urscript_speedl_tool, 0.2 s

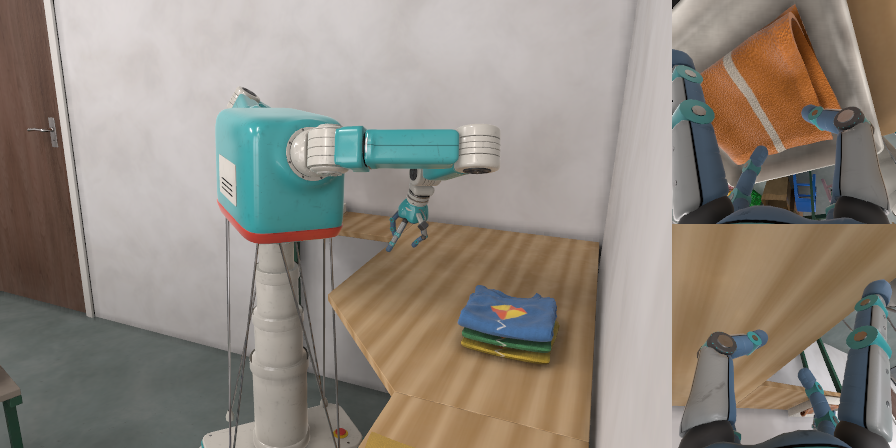R 195 470 1478, -18 93 32, -78 -33 52, 48, tips 0 -31 123, 90 0 114, 0 31 123, -96 0 109. L -98 498 2022, -7 99 11, 99 9 -14, 53, tips 0 32 123, 95 0 110, 0 -34 123, -95 0 110. Base. Camera 564, 0 28 96, 100 0 0

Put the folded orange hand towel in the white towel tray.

speedl(in_tool([0.000, 0.000, 0.000, 0.00, 0.00, 0.00]), a=5) # right
rq_move(159) # right
set_thumb([0.000, 0.000, 0.000]) # right
set_index([0.000, 0.000, 0.000]) # right
set_middle([0.000, 0.000, 0.000]) # right
set_ring([0.000, 0.000, 0.000]) # right
speedl(in_tool([-0.046, 0.070, -0.010, 0.03, 0.11, -0.42]), a=5) # left
rq_move(166) # left
set_thumb([0.000, -0.015, 0.000]) # left
set_index([0.000, 0.000, 0.000]) # left
set_middle([0.000, 0.014, 0.000]) # left
set_ring([0.000, 0.000, 0.000]) # left
set_base([0.000, 0.000, 0.00])
